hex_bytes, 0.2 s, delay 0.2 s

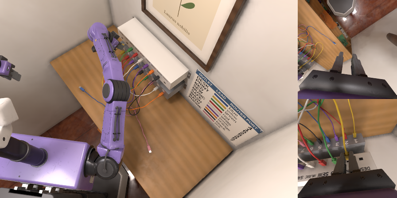R -147 973 750, 39 86 32, -63 0 77, 14. L -558 797 452, 2 99 17, -99 0 12, 27. Base. Camera 1220, 1 91 40, 100 -1 0

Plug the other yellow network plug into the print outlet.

7937F88477FE7EC802FEC800800800800800800B63800800800
